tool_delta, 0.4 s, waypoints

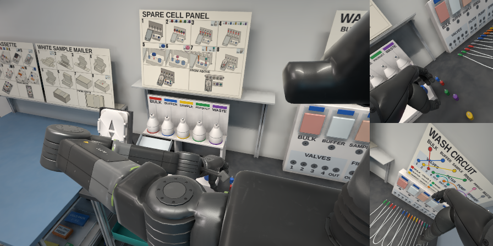R 546 222 508, 0 100 0, 32 0 95, 96, tips 15 -12 123, 21 106 124, 4 106 125, -13 107 122, -28 104 102. L 106 613 592, 24 97 10, -52 22 -83, 44, tips 15 -17 125, 24 -76 125, 6 -76 125, -10 -40 66, -22 -39 60. Base. Camera 1567, -1 53 85, 100 2 0

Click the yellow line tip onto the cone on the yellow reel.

R500500500 L530567547499512556499t500500500i500500500m500500500r500500500l500500499 B500500500
